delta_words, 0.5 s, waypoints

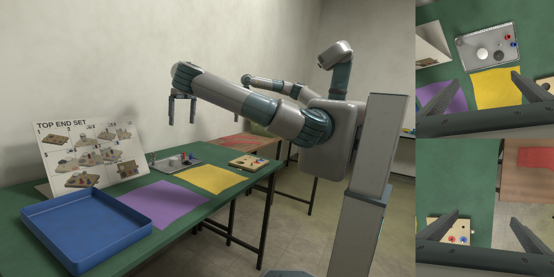R 248 216 1572, 0 100 0, 67 0 75, 128. L -115 199 1183, 0 100 0, 66 0 75, 128. Base. Camera 448, 2 23 97, 100 -8 0

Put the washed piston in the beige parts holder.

R right 47 down 1 away 26 tipaway 0 L left 15 down 52 away 11 ccw 2 close 28 B501500500
